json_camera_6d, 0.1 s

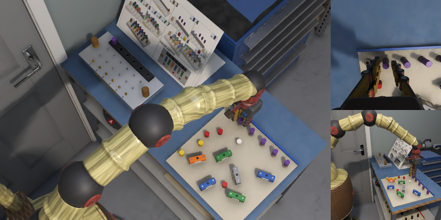R 269 31 1725, 3 40 92, 68 67 -31, 29. Camera 1658, -3 -40 -92
{"arm": {"position": [0.269, 0.031, 1.725], "rotation": [0.734, -0.631, 0.251, 0.678, 0.666, -0.311], "gripper": 0.029}}

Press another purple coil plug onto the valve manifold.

{"arm": {"position": [0.268, 0.031, 1.726], "rotation": [0.734, -0.631, 0.250, 0.678, 0.666, -0.310], "gripper": 0.029}}
